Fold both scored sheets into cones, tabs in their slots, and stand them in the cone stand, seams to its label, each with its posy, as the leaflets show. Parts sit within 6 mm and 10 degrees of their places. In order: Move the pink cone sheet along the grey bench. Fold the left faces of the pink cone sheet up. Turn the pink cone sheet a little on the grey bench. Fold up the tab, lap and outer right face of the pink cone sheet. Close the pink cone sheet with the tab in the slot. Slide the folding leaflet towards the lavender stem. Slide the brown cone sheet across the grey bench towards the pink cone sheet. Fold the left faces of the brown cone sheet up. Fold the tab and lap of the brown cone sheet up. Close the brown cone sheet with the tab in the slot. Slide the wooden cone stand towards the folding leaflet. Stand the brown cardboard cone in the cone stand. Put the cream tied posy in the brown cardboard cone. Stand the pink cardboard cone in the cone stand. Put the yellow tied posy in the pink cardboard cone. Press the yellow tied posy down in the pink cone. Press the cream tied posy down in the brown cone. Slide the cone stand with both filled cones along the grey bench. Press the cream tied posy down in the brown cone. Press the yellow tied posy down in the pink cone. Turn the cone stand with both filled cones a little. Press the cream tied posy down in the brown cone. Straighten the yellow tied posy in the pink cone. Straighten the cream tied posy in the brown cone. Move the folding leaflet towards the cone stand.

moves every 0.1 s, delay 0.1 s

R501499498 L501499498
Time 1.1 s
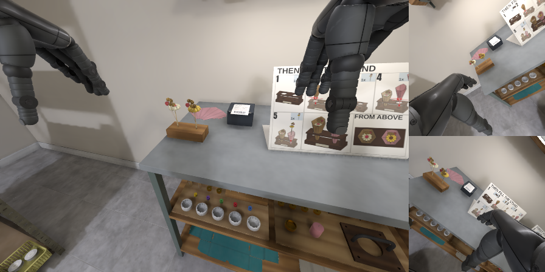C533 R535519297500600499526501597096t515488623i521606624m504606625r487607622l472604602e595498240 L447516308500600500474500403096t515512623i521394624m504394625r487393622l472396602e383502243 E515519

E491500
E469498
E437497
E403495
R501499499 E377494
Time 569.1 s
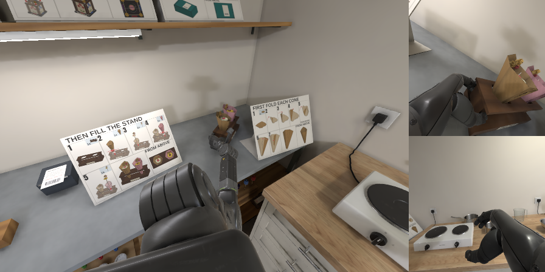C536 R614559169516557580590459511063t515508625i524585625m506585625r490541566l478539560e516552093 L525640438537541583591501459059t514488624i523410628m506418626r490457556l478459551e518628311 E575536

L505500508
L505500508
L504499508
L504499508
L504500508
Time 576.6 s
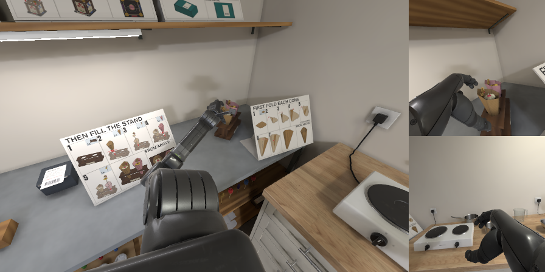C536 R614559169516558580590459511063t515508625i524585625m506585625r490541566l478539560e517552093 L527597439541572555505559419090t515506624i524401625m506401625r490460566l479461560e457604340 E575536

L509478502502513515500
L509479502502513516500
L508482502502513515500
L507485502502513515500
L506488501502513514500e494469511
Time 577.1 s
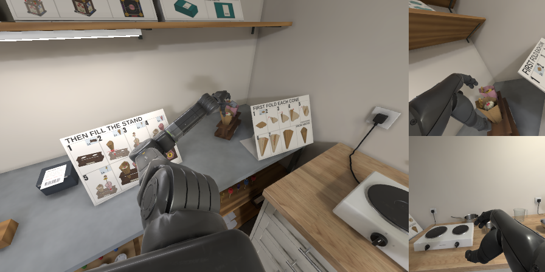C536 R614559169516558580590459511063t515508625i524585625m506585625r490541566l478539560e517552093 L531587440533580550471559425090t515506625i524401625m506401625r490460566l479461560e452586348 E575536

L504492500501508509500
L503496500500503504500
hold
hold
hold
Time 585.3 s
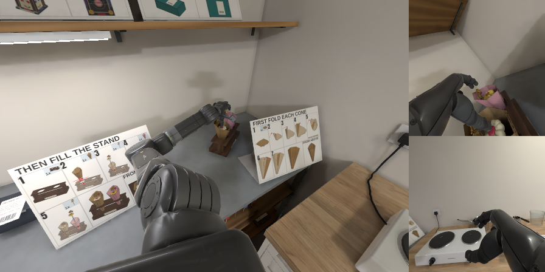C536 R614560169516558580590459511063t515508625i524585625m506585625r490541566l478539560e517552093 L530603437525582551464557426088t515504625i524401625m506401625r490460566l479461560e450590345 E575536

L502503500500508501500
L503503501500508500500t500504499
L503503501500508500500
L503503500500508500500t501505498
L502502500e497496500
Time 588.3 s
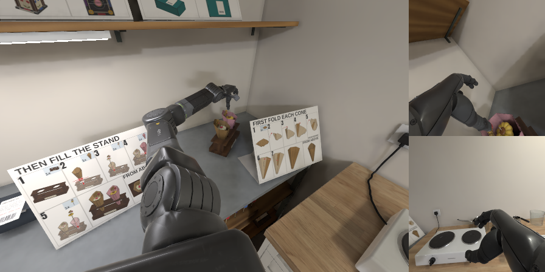C536 R614559169516558580590459512063t515508625i524585625m506585625r490541566l478539560e517552093 L541590458530583547455556430090t515506624i524401625m506401625r490460566l479461560e466566360 E575536

L512504520501497500500
L509505516501497500500
L505513509
L502522503
L500524500
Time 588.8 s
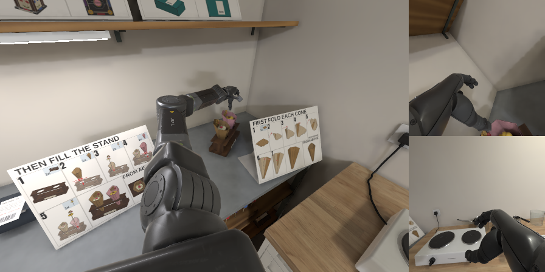C536 R614560169516558580590459512063t515508625i524585625m506585625r490541566l478539560e516552093 L545595465529583548458556429090t515506624i524401625m506401625r490460566l479461560e475557363 E575536

L501520499
L501515499
L502511499
L502506498
L501503497
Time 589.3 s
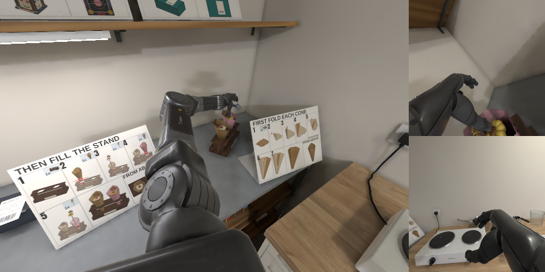C536 R614559169516558580590459512063t515508625i524585625m506585625r490541566l478539560e516552093 L545604465529583548458556429088t516504625i524401625m506401625r490460566l479461560e478556364 E575536

L499501497
L499501497t500505499
Lt500506498
Lt500508498
L500498500t501509498
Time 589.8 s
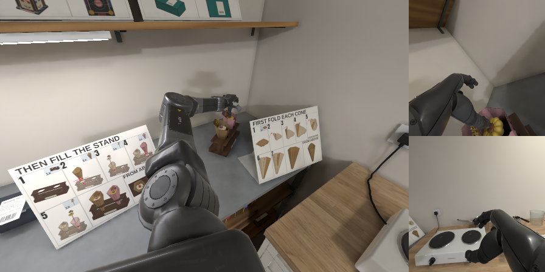C536 R614560169516558580590459511063t515508625i524585625m506585625r490541566l478539560e517552093 L545604464529583548458556429085t514501625i524401625m506401625r490460566l479461560e477557364 E575536

L500495500t501510498
L499488500t502509498
L499480500e489507498
L500470499500500500500t500499500e490508497
L501463498t500496501e493507498
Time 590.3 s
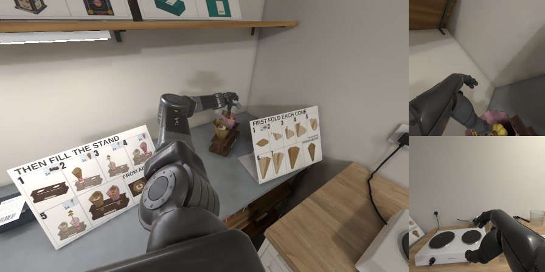C536 R614559169516558580590459512063t515508625i524585625m506585625r490541566l478539560e516552092 L544598464529583548458556429095t516511623i524401625m506401625r490460566l479461560e473558363 E575536

L502462498t499495501e496505498
L502467499
L502481499
hold
hold
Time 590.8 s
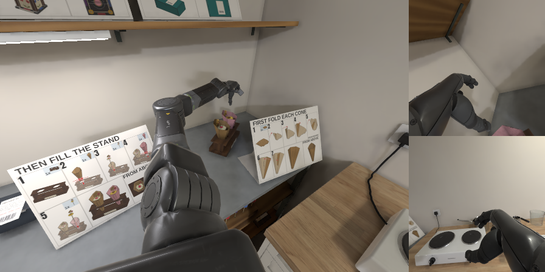C536 R614559169516558580590459511063t515508625i524585625m506585625r490541566l478539560e516552093 L545584464529583548457556429090t515506624i524401625m506401625r490460566l479461560e472560363 E575536

L501499500
hold
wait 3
L503499499
hold
hold
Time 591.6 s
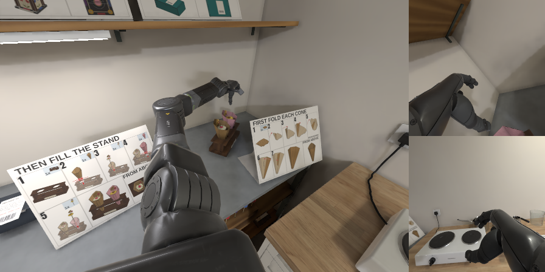C536 R614559169516558580590459512063t515508625i524585625m506585625r490541566l478539560e516552093 L545584464529583548458556429090t515506624i524401625m506401625r490460566l479461560e472560363 E575536

hold
L496500488499496496500t500502500i500498500m500499500
L490499477498492491500t500507499i500493499m500493500
L485498468498489487500
L484497465498488485500
L483498464498487485500
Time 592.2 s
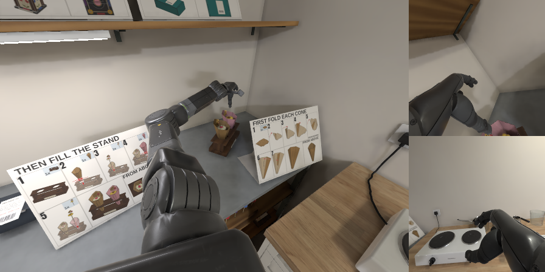C536 R614559169516558580590459512063t515508625i524585625m506585625r490541566l478539560e516552093 L540584455534580550473559424096t515512623i524394624m506394625r490460566l479461560e462577357 E575536

L484498463498487485500e484544476
L485498463498488485500e488540475
L484499463498488485500e491539474
L484499463498487485500e495537474
L484500463498487486500
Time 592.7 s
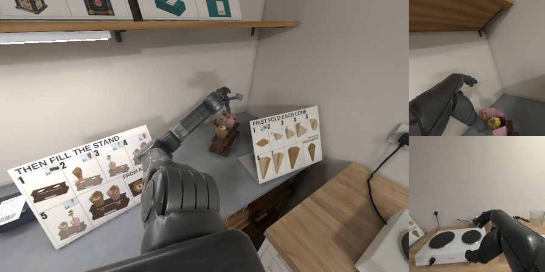C536 R614559169516558580590459511063t515508625i524585625m506585625r490541566l478539560e517552093 L531583437542571556507559419096t515513623i524394624m506394625r490460566l479461560e456598344 E575536

L484500464497488486500
L485501464497488485500
L485504464497488485500
L485508464497488485500e506529470
L485513466497488486500e506528467
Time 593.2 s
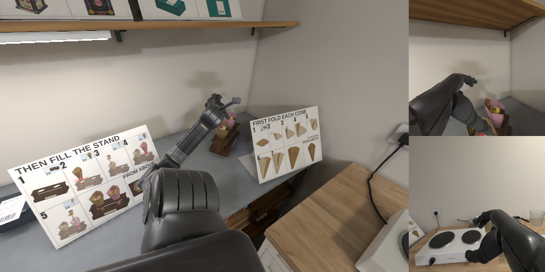C536 R614559169516558580590459511063t515508625i524585625m506585625r490541566l478539560e517552093 L522583419547562563539549422096t515513623i524394624m506394625r490460566l479461560e458614330 E575536

L487518468498487486500e509529464
L489525471498487485500e513530460
L490529475497488485500
L492534479497488485500
L493535482498488486500
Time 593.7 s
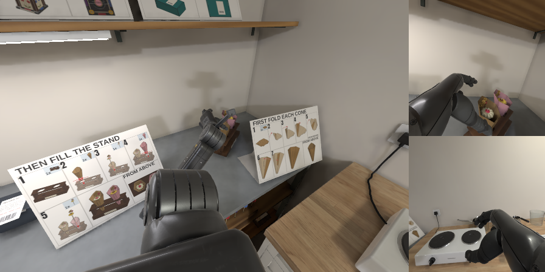C536 R614559169516558580590459511063t515508625i524585625m506585625r490541566l478539560e517552093 L515594404547552571567532433096t515513623i524394624m506394625r490460566l479461560e465629310 E575536

L495538485498488485500e516517458
L496539488497488485500e505508468
L497539493497487486500e498503480
L499541498497488486500e495500488
L504543505498490488500e490497501
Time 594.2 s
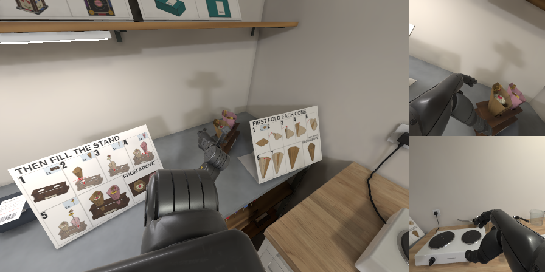C536 R614559169516557580590459511063t515508625i524585625m506585625r490541566l478539560e517552093 L512613399543543579585510449096t515513623i524394624m506394625r490460566l479461560e468633295 E575536

L507543511499493492500e487494511
L508539515499496496500e493495513
L508533516e502499509
L508526515e506501506
L507519511
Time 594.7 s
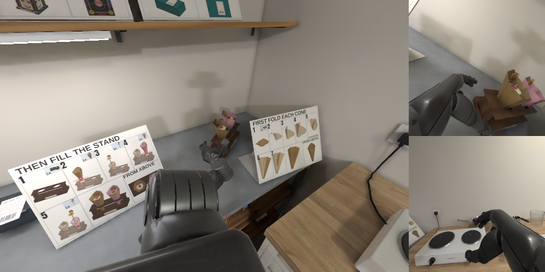C536 R614559169516557580590459511063t515508625i524585625m506585625r490541566l478539560e517552093 L515632404540540582590500456096t515513623i524394624m506394625r490460566l479461560e467632300 E575536

L504510506
hold
hold
hold
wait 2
L500501502
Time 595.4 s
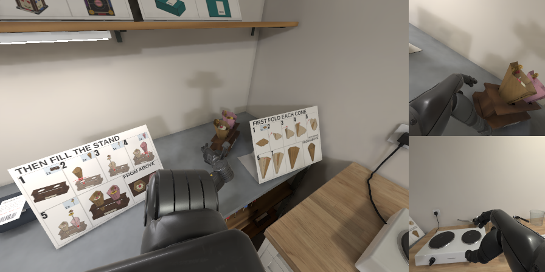C536 R614559169516557580590459511063t515508625i524585625m506585625r490541566l478539560e517552093 L516636406540541582590500456096t515513623i524394624m506394625r490460566l479461560e468632300 E575536

hold
hold
hold
L502502506
L504505511
L506507514
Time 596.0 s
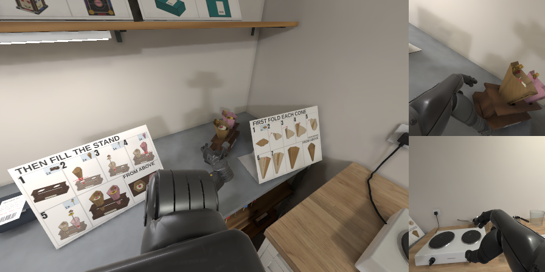C536 R614559169516557580590459511063t515508625i524585625m506585625r490541566l478539560e517552093 L516637408540541582590500456096t515513623i524394624m506394625r490460566l479461560e469632302 E575536

L507507513
L507506513
L506504512
L505502510
L505501507
